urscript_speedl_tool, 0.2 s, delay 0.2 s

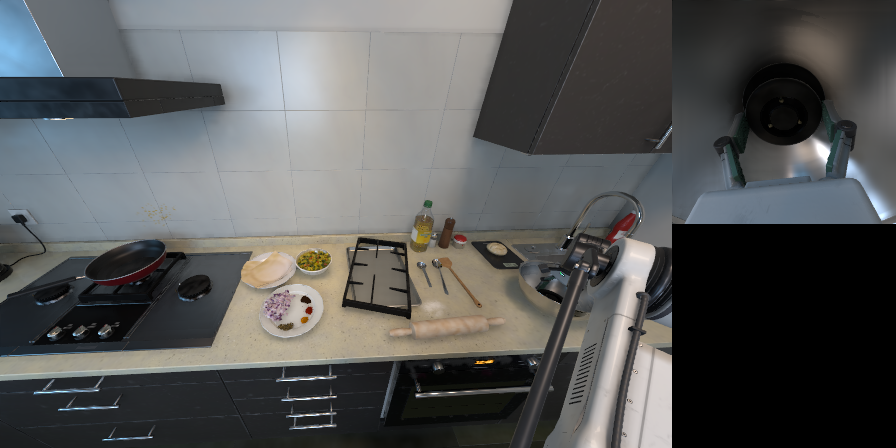R 828 688 592, 0 100 0, -5 0 100, 94. Base. Camera 726, 0 51 86, 100 0 0

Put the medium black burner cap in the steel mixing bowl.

speedl(in_tool([0.000, 0.000, 0.002, 0.00, 0.00, 0.00]), a=5)
rq_move(83)
set_base([0.000, 0.000, 0.00])
